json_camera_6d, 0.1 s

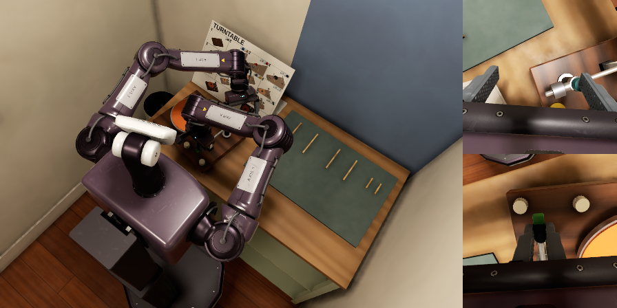R -120 -28 1338, -5 46 89, -69 -66 30, 15. L 45 -142 1373, 10 81 58, -94 27 -21, 110. Base. Camera 1293, 6 -47 -88
{"right": {"position": [-0.120, -0.028, 1.338], "rotation": [-0.725, 0.594, -0.349, -0.687, -0.662, 0.301], "gripper": 0.015}, "left": {"position": [0.045, -0.142, 1.373], "rotation": [0.329, 0.519, -0.789, -0.939, 0.269, -0.215], "gripper": 0.110}, "base": [0.000, 0.000, 0.000]}

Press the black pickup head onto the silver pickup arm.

{"right": {"position": [-0.119, -0.025, 1.343], "rotation": [-0.724, 0.589, -0.358, -0.687, -0.660, 0.304], "gripper": 0.008}, "left": {"position": [0.044, -0.139, 1.377], "rotation": [0.326, 0.519, -0.790, -0.939, 0.275, -0.207], "gripper": 0.110}, "base": [0.000, 0.000, 0.000]}
